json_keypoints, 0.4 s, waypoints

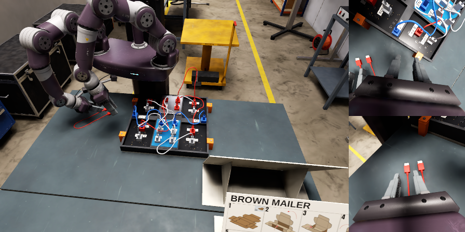R 236 -140 41, -64 35 -68, 50 87 -2, 35. L 323 35 153, -15 35 -92, 82 57 8, 35. Base. Camera 945 557 837, -68 -24 -69, -33 94 0
{"right": {"points": [312.5, -182.4, 122.6, 222.0, -163.8, 41.3, 249.2, -116.2, 40.3]}, "left": {"points": [340.8, -7.0, 263.9, 345.1, 50.6, 155.2, 300.3, 19.5, 150.7]}, "base": [0.0, 0.0, 0.000]}

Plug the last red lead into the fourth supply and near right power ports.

{"right": {"points": [309.7, -180.2, 116.1, 218.7, -151.5, 38.3, 249.2, -106.0, 38.9]}, "left": {"points": [338.3, -9.6, 261.5, 340.1, 49.0, 153.2, 295.7, 17.2, 149.2]}}
